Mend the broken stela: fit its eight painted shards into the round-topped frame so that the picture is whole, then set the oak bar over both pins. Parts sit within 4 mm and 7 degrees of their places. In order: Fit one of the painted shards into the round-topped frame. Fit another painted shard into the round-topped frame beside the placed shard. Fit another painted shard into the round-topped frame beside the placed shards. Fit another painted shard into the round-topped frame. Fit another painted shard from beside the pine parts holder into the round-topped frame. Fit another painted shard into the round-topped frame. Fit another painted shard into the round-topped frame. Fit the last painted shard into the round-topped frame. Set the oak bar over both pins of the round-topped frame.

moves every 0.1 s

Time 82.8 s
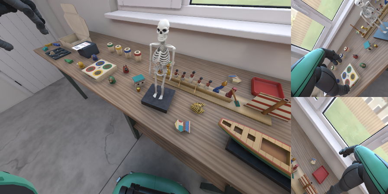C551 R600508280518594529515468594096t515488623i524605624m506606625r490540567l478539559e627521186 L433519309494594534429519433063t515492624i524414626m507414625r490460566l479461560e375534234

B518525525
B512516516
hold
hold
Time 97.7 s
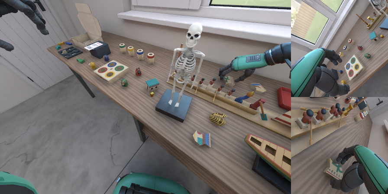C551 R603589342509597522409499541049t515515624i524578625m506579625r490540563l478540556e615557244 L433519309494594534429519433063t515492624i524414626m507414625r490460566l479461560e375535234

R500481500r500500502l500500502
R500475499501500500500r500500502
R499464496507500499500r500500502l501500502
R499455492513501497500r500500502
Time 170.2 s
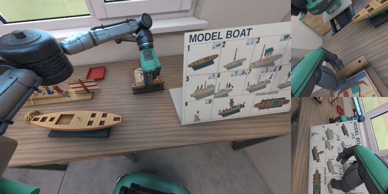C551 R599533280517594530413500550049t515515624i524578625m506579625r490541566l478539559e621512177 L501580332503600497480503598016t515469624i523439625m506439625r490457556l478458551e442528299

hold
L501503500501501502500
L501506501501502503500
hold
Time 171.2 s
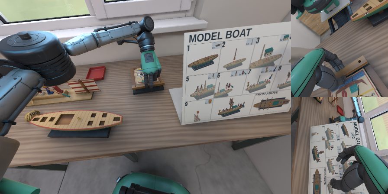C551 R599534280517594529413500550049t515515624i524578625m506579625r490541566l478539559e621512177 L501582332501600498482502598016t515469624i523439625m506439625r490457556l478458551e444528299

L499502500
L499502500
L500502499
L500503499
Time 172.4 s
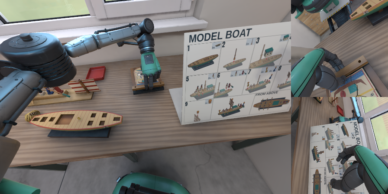C551 R599534280517594529413500550049t515515624i524578625m506579625r490541566l478539559e621512177 L501583332501600498482502598016t515469624i523439625m506439625r490457556l478458551e444529299

Lt500496499i500502499m500502499
L500498500t500501500i500499500m500499500
L500497500
Lt500501500i500498500m500498500
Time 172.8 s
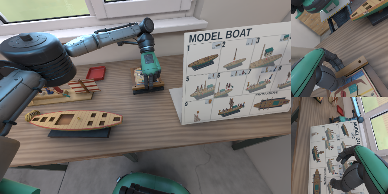C551 R599534280517594529413500550049t515515624i524578625m506579625r490541566l478539559e621512177 L501583332501600498482502598019t515471624i524438625m506437625r490457556l478458551e444529299

Lt500502500i500498500m500498500
Lt500504500i500496500m500496500
Li500495500m500495500r500502504l500501504
Ll500501503
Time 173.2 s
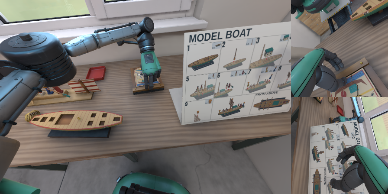C551 R599534280517594529413500550049t515515624i524578625m506579625r490541566l478539559e621512177 L501583332501600498482502598026t515474624i524434625m506434625r490457556l478459551e444529299

Lr500502507l501502506
L500499500t500502500i500498500m500498500r500500504l500500503
L500494500t500507500i500493500m500493500r500500503l500500503
L499488499t500512500i500487500m500488500r500500502l500500502
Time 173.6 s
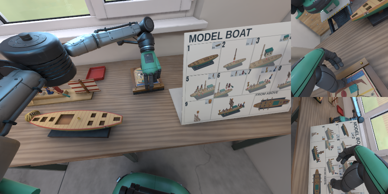C551 R599534280517594529413500550049t515515624i524578625m506579625r490541566l478539559e621512177 L501582332501600498482502598032t515477624i524430625m506430625r490459563l478460557e444529299

L499481499t500514500i500486500m500486500r500500502
L498475497r500500502
L493470485505500498500r500500502l501500501
L486466472511500495500e448477489
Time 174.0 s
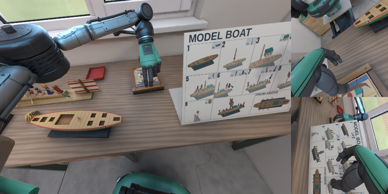C551 R599534280517594529413500550049t515515624i524578625m506579625r490541566l478539559e621512177 L500573331501600499482501598058t515490624i524417625m506416625r490459565l478460558e438524298

L480467462515500493500r500501501e437477481
L478470457516500493500l500501501e437485475
L478472456515500493500e445490473
L479475458511500494500e455491473
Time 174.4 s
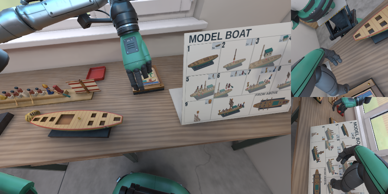C551 R599534280517594530413500550049t515515624i524578625m506579625r490541566l478539559e621513177 L492560316510597522481480596060t515491624i524416625m506416625r490460566l479461559e413517289

L483479467506500497500
L488485476502500499500
L494492487
L498497496500500500500
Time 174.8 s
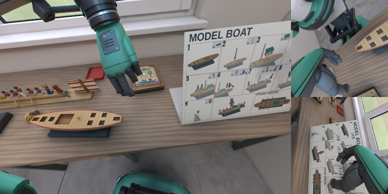C551 R599533280517594530413500550049t515515624i524578625m506579625r490541566l478539559e621512177 L486551303515594531480473594060t515491624i524416625m506416625r490460566l478461560e404515282

hold
hold
hold
hold
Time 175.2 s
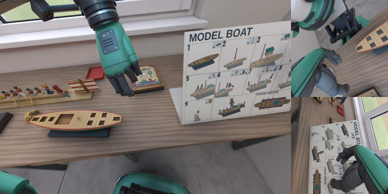C551 R599533280517594529413500550049t515515624i524578625m506579625r490541566l478539559e621512177 L486551303515594531480472594060t515491624i524416625m506416625r490460566l478461560e404514281

hold
hold
hold
hold
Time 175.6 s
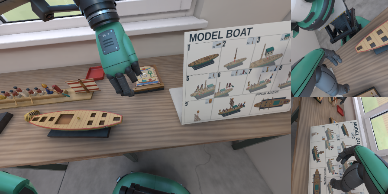C551 R599533280517594529413500550049t515515624i524578625m506579625r490541566l478539559e621512177 L486551303515594531480472594060t515491624i524416625m506416625r490460566l478461560e404514281

done
